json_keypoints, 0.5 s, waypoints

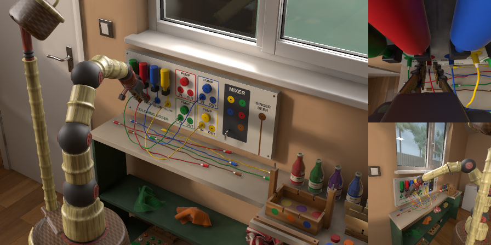R 565 482 166, 53 35 -78, 40 -91 -13, 20. Base. Camera -512 -1530 1346, 47 73 -50, 84 -54 0
{"arm": {"points": [501.7, 440.1, 259.8, 556.7, 499.7, 169.1, 572.8, 463.4, 163.9]}, "base": [0.0, 0.0, 0.000]}

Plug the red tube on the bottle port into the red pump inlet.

{"arm": {"points": [476.6, 409.6, 288.5, 532.4, 466.0, 196.2, 546.7, 428.9, 191.0]}, "base": [0.1, 0.1, 0.000]}
